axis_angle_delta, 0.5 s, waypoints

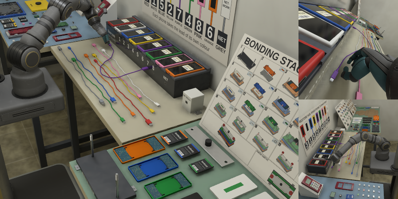R 512 223 25, 34 -5 -94, -14 -99 0, 5, tips 15 27 91, 15 52 92, 5 36 62. Base. Camera -147 -1418 802, 41 74 -54, 88 -47 2

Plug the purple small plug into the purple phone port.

position: 3.1 0.1 -2.2; rotation: -0.06 -0.38 0.92 1.1; gripper: 0.0; thumb: 0.0 0.5 0.0; index: 0.1 -0.9 0.0; middle: 0.0 0.0 -0.1
base: 0.0 0.0 0.0
